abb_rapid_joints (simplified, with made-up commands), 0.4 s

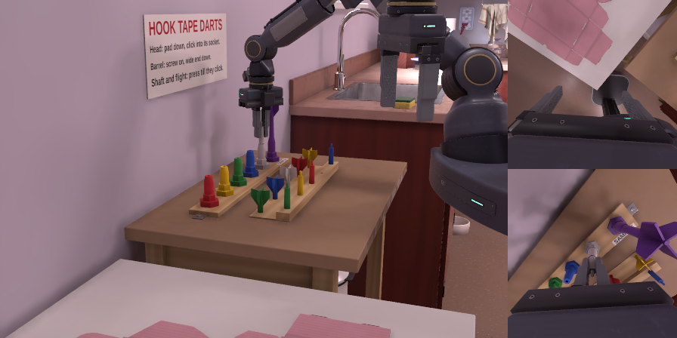R joints 12 42 -36 73 9 57 29, 481 -507 948, 0 0 -100, -94 -33 0, 11. L joints -14 12 -13 93 -18 76 5, 431 270 1140, 0 0 -100, 0 -100 0, 110. Torso joints 570. Camera 781 1034 1266, -17 -95 -26, -98 18 0
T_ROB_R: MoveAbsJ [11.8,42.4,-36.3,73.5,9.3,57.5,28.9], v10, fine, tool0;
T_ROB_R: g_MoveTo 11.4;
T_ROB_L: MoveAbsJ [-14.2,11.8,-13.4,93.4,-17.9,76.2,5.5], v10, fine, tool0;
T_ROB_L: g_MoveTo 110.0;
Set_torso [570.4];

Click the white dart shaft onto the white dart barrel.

T_ROB_R: MoveAbsJ [13.0,44.4,-35.6,73.4,9.9,55.6,28.5], v30, fine, tool0;
T_ROB_R: g_MoveTo 0.0;
T_ROB_L: MoveAbsJ [-14.2,12.2,-13.4,93.0,-17.8,76.3,5.5], v10, fine, tool0;
